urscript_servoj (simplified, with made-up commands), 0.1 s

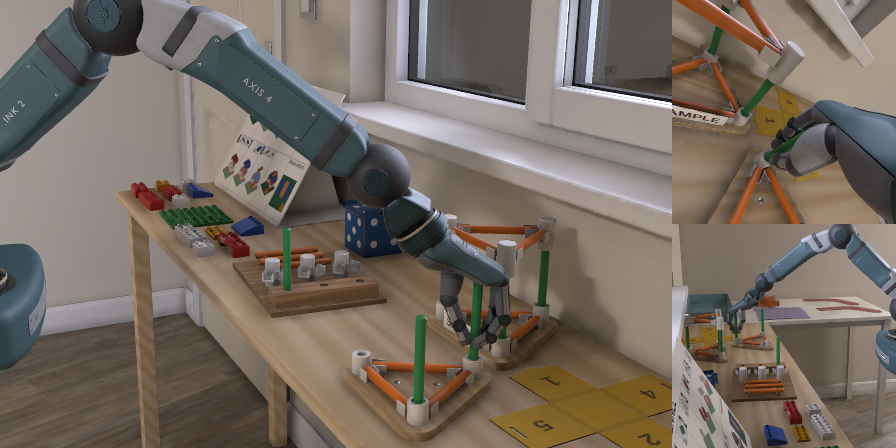R joints 21 38 89 14 1, 686 -219 819, 4 0 -100, 93 -37 3, 2, tips 15 38 124, 24 56 125, 6 53 124. Torso joints 477. Base. Camera 285 -1147 1248, 23 93 -28, 97 -23 0
servoj([0.3598, 0.6580, 1.5593, 0.2441, 0.0221])
rq_move(250)
set_thumb([0.015, 0.038, 0.124])
set_index([0.024, 0.056, 0.125])
set_middle([0.006, 0.053, 0.124])
set_torso([0.477])
set_base([0.000, 0.000, 0.0000])

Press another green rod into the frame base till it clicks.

servoj([0.3600, 0.6905, 1.5612, 0.2160, 0.0217])
rq_move(255)
set_thumb([0.016, 0.047, 0.121])
set_index([0.023, 0.050, 0.122])
set_middle([0.006, 0.049, 0.123])
set_base([0.000, 0.000, 0.0002])
